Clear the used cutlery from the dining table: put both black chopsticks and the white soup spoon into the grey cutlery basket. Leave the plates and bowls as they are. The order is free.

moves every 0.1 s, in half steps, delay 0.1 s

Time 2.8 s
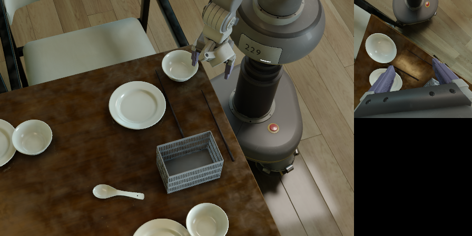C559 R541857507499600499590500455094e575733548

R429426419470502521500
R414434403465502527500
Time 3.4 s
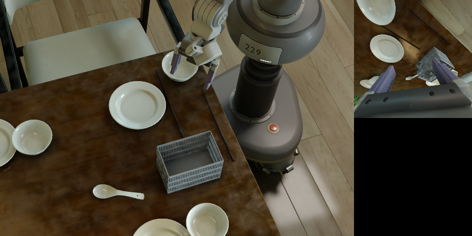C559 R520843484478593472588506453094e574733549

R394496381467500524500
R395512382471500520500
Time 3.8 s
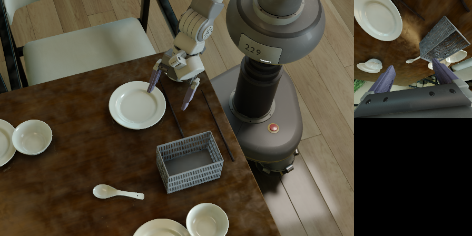C559 R506843468469586459587509452094e567737543

R406554393483500505500
R410566398487498501500
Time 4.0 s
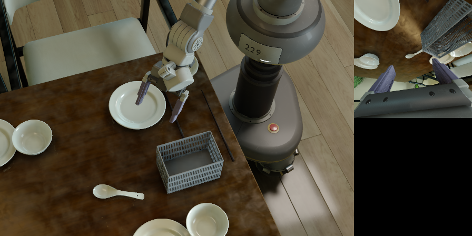C559 R496847457467582454587508452094e558746536

R413574401488498498500
R417582404490498496500
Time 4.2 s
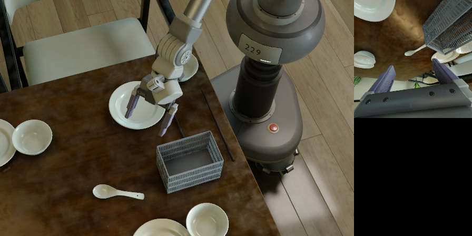C559 R491851451467582452587507452094e554750533

R418588408490498496500
R423594408488498498500
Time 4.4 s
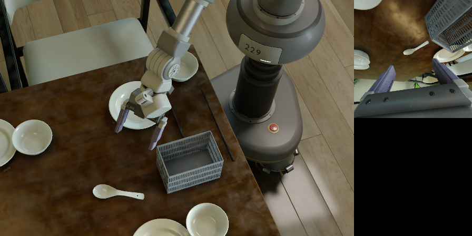C559 R484857444469581450588504452094e547758529

R424598412488498498500
R431600418487500501500
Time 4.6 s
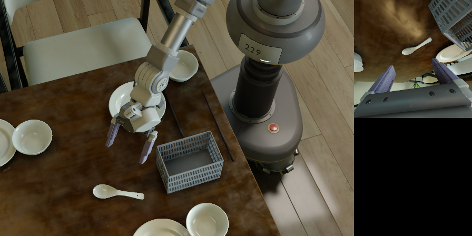C559 R477865435470580448588502453094e539775523

R436600426486500503500
R449592436487500505500
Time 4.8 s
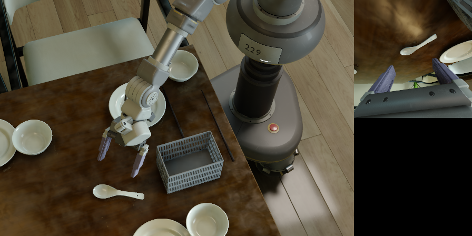C559 R472871430470579446588501453094e537781521

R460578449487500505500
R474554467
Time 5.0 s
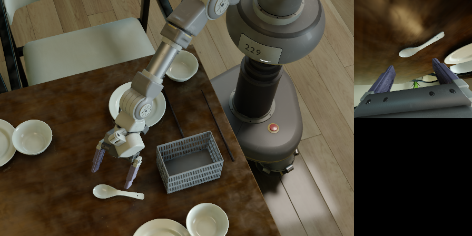C559 R468880424469576443588500453094e533797517

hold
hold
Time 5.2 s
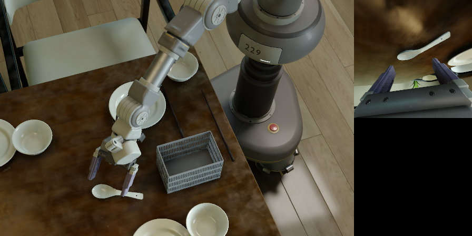C559 R466882423469575442588500453094e533801516

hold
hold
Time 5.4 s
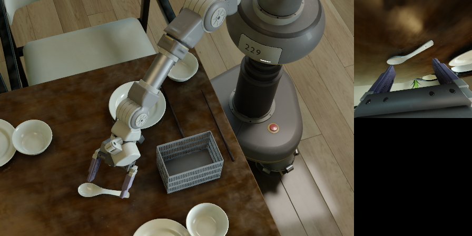C559 R466883422468574441588500453094e533803516

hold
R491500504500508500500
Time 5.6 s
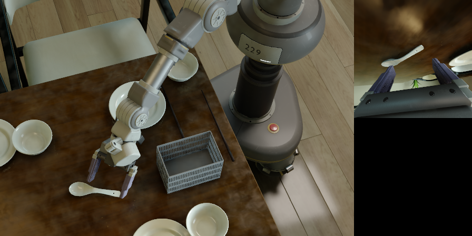C559 R466883422468574441588500453094e533803516

R480502508500518500500
R468504513501528502500
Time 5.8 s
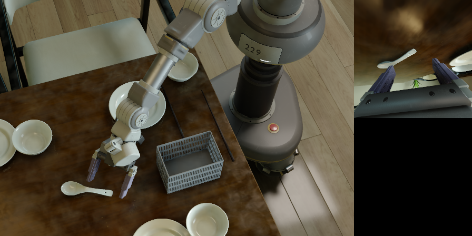C559 R465884423467574442587500450094e533803515

R464504517499534503500
R462504517497536503500
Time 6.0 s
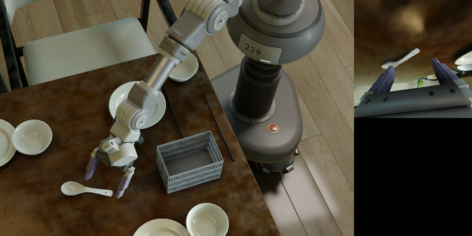C559 R462884424462574445582500443094e535804513

R464504517497536503500
R467506515495532504500
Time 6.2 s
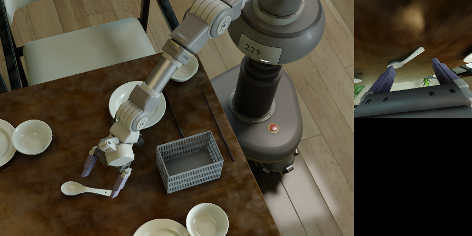C559 R459885425456574448576500435094e537805511

R472504511497526503500
R481500507497518503500
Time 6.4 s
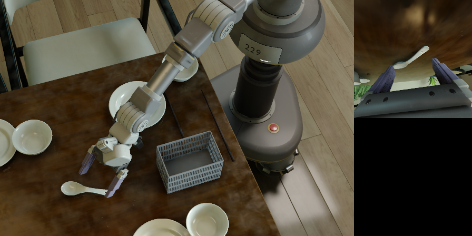C559 R457885426452573451571500429094e539806509

R489500504
hold
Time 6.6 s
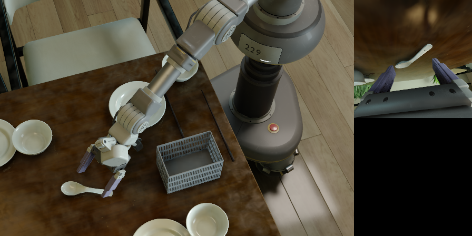C559 R456885427450572452569499427094e539807509

hold
hold
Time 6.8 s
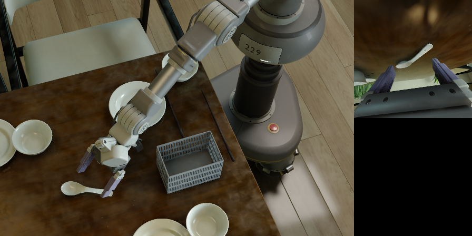C559 R455885427449572453568500426094e540807508

hold
R493504503501504502500
R484510504499510503500
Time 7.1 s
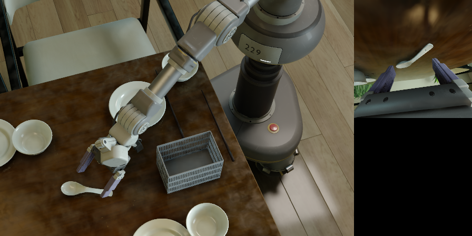C559 R455885427449572453568500426094e540807508

R477518503499514503500
R477522501497516503500
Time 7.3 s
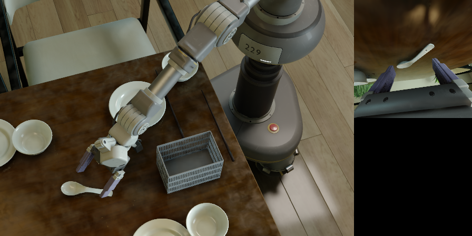C559 R454886427447572454566500425094e541810507

R481526501499514503500
R486524501499510503482
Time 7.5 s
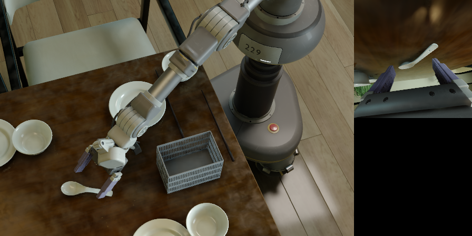C559 R452888427446571456563500423094e541813507

R492518507
R499510513499502503460
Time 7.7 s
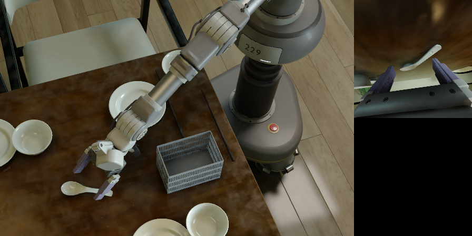C559 R451890427444571457561500420094e541817507

R504504520498500501460
R507502527500500500460
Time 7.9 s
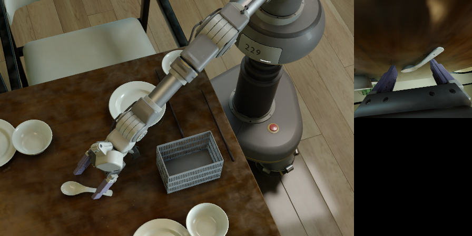C559 R451891428443571458560500420072e541818507

R506500530500500500474
R507500529
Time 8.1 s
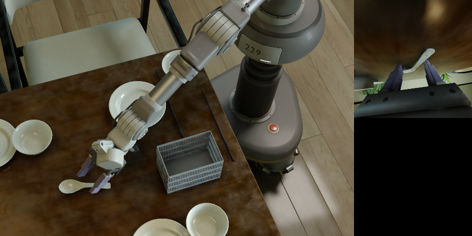C559 R451891430443570457560500420054e541814506

hold
R504500511
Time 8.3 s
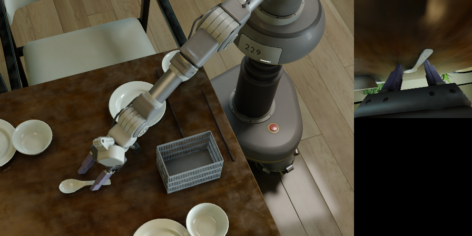C559 R451891432443570457560500420054e541811507

hold
R500500504502500499472
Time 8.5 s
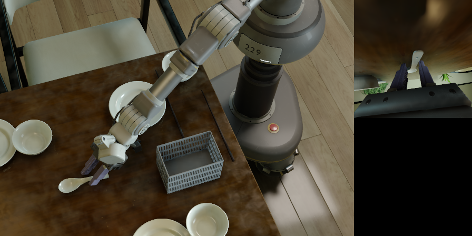C559 R452891433443570457560500420028e542809507

hold
R500498500500500500500
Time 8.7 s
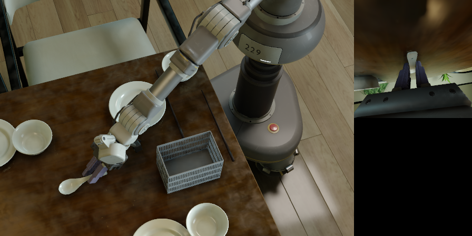C559 R452891434443570458560500420014e542809507

R500498500
hold
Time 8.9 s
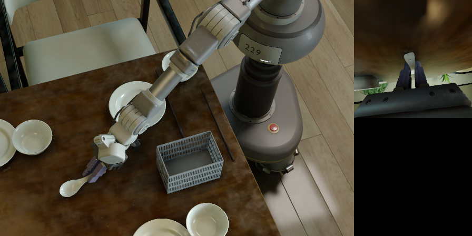C559 R452891434443570458560500420014e541809507

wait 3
R503476501
R504450500
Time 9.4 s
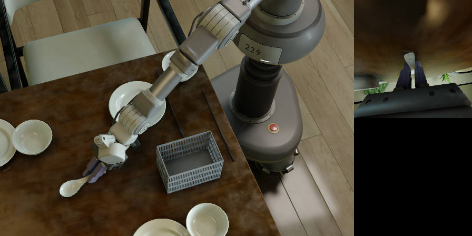C559 R452891434443570458560500420014e541809507

R511414500499500498500
R520390503499502496500
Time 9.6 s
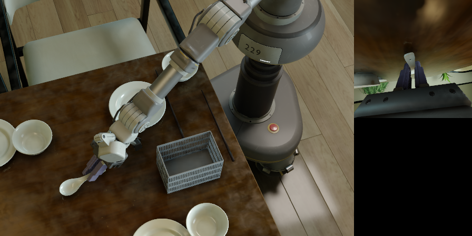C559 R452887434443570457560500420014e542806507

R536374503498502494500
R554368506496502491500
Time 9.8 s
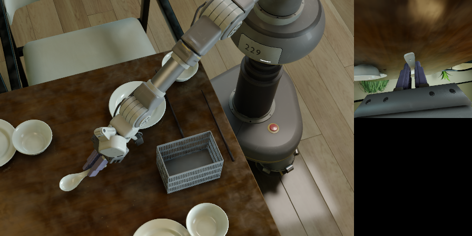C559 R454876434443570457560499420014e544795508

R578374508493504488500
R597384511492506486500
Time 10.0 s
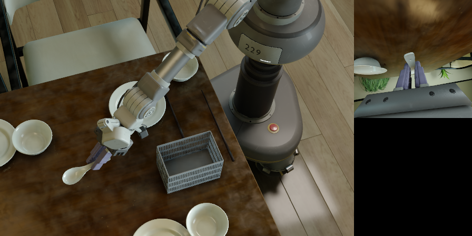C559 R458869434444571457559497420014e546790508

R617400512491506484500
R628412514493508483500
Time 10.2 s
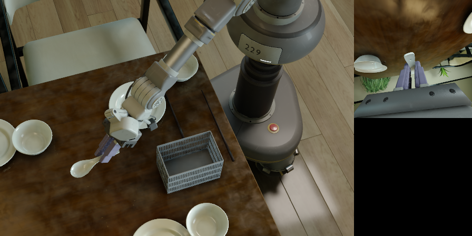C559 R467858435447572455558492419014e553774511

R638428516497510482500
R643440518502512482500
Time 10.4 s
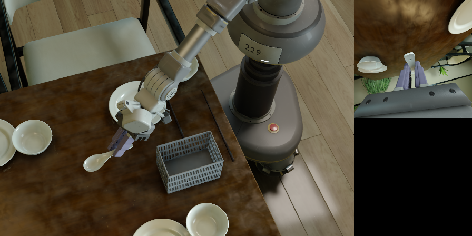C559 R475853436448573455556489418014e556769512

R647454519507514484500
R651468522513518489500
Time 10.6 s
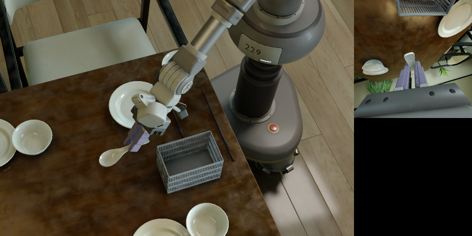C559 R486849437450575456553486416014e564761513

R651482524518522491500
R652496526524524495500
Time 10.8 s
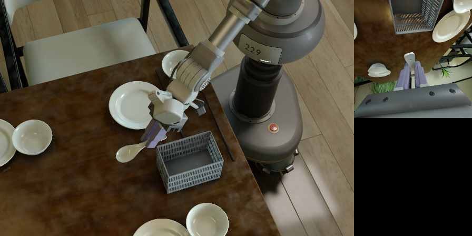C559 R500846439451579462548488413014e580755512

R648512525525524497500
R641530524523524497500
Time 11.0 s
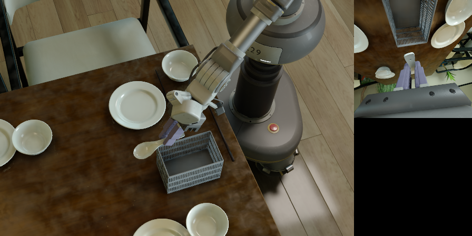C559 R509846440451581468544491410014e586755510

R622546520518522497500
R597554515514518497500
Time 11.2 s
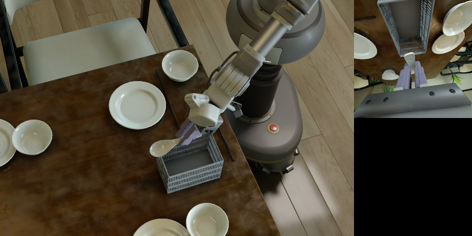C559 R520848442450583476538496408014e598756508

R562544510
hold
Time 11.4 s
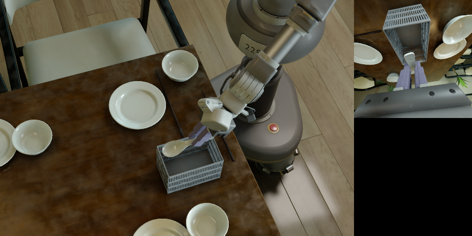C559 R527853443449584481533499406014e606758506

hold
hold
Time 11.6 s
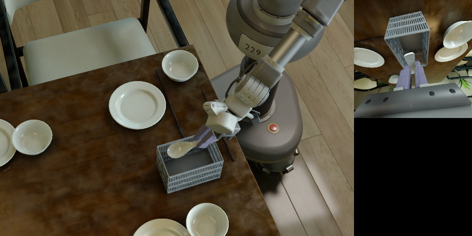C559 R530855443449584483532500405014e609760505

R503500501
hold
R501502502502500499500
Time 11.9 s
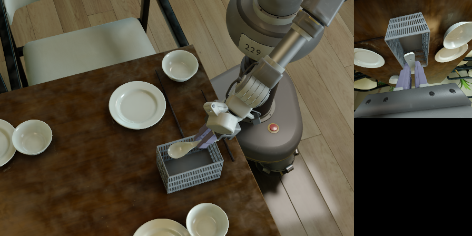C559 R530855443450585483532500405014e609760505

R497518499503500492500
R493542499506500483500
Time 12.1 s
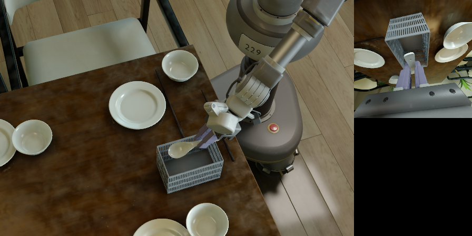C559 R530856443450585483532500405014e609761505

R491574499509500473500
R489598500511500468500
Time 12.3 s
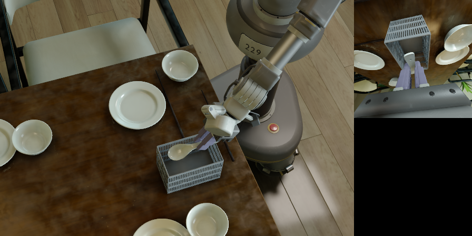C559 R530859443453587485532500405014e607761504

R493606499508500471500
R496602500506500478500
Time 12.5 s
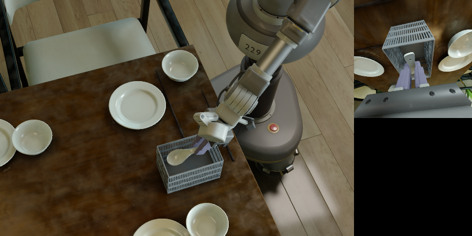C559 R529866443461591488532501405014e600763502

R498586501503500486500
R498566501501500493516
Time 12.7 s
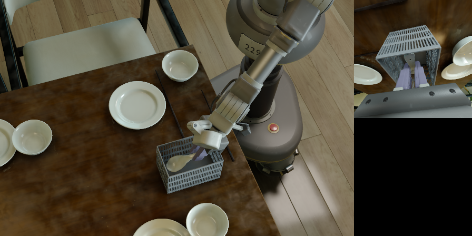C559 R528874443466594489532501405014e594767500

R500542500
hold
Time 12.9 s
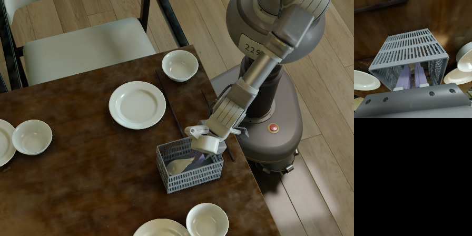C559 R528880443468594490532500405014e592771498

hold
hold
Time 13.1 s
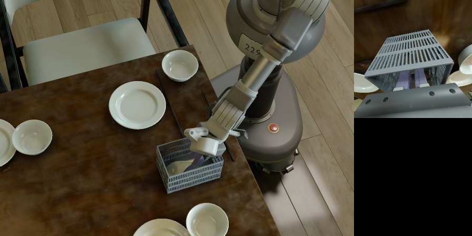C559 R528881443468594490532500405027e591772497

hold
hold
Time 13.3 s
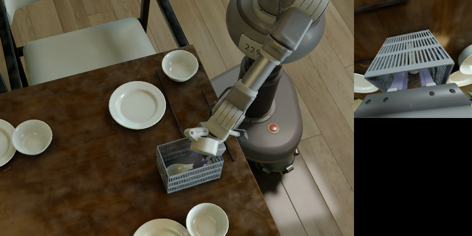C559 R528881443468594490532500405030e591772497

hold
R501470504502494499500
R505438507501490497500
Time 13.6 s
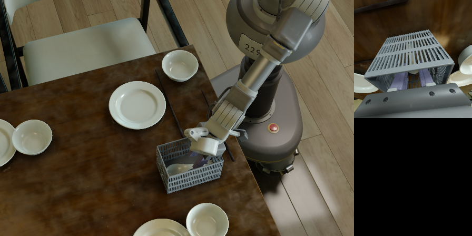C559 R528881443468594490532500405030e591772497

R508400510501482497500
R509378512501478497500
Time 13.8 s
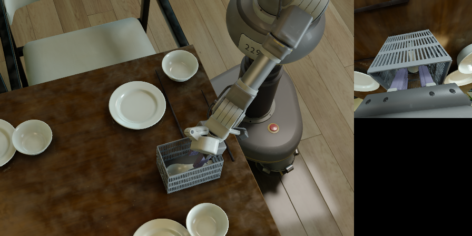C559 R528878443469594489534501406030e591770499

R508362514502472499500
R507354519500466500500
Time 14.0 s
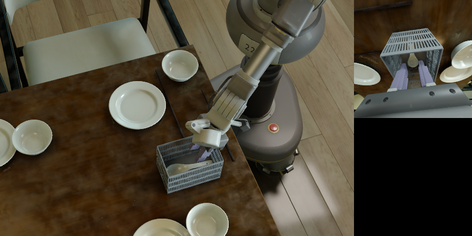C559 R529870444470595488539500408030e591764503

R504354526497456503500
R498366533494448507500
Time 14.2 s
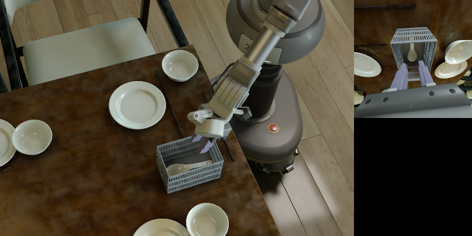C559 R530859445471595485546500411030e591756508

R490402540489440511500
R483446543485436517500
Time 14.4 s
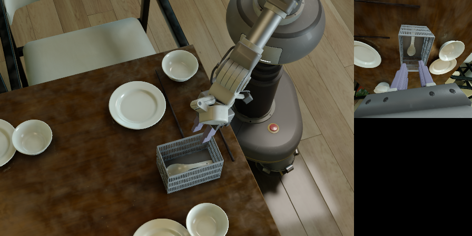C559 R530848447472594480557500418030e590748516

R478494547484434519500
R473530552487434520500
